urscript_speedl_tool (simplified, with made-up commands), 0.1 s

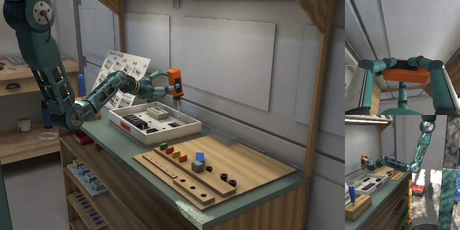R 0 340 1407, 95 -9 29, 7 -85 -51, 43, tips 0 -24 148, 19 11 149, -37 22 153. Base. Camera 1389, 0 32 95, 100 1 0

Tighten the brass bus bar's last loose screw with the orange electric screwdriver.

speedl(in_tool([-0.090, 0.055, 0.046, 0.08, -0.60, -0.27]), a=5)
rq_move(207)
set_thumb([0.000, 0.015, 0.001])
set_index([-0.018, -0.009, 0.000])
set_middle([0.013, -0.002, -0.003])
set_base([0.000, 0.000, 0.00])
